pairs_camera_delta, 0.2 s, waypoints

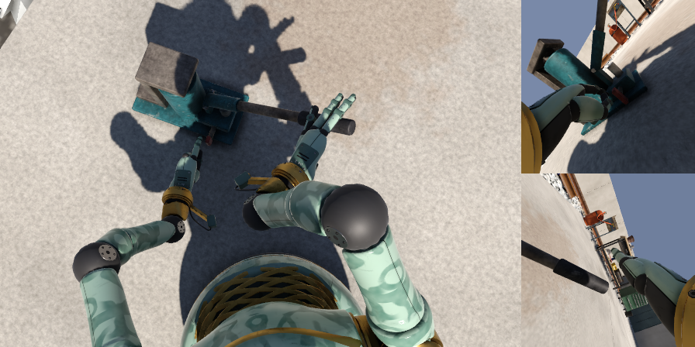R 120 -56 798, 54 -15 83, 36 -85 -39, 25, tips 47 87 63, 22 121 81, 3 129 86. L -155 -31 1061, 4 -31 95, -8 95 31, 0, tips 28 -66 79, 24 -93 102, 4 -33 54. Camera 1093, 0 -11 -99

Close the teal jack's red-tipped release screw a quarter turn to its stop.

R: position x=+0 y=+0 z=+0 grip=+1 thumb thumb_x=+0 thumb_y=+0 thumb_z=+0 index index_x=+0 index_y=-1 index_z=+0 middle middle_x=+0 middle_y=+0 middle_z=+0 | L: position x=+4 y=+1 z=+9 thumb thumb_x=+0 thumb_y=+0 thumb_z=+0 index index_x=+0 index_y=+0 index_z=+0 middle middle_x=+0 middle_y=+0 middle_z=+0
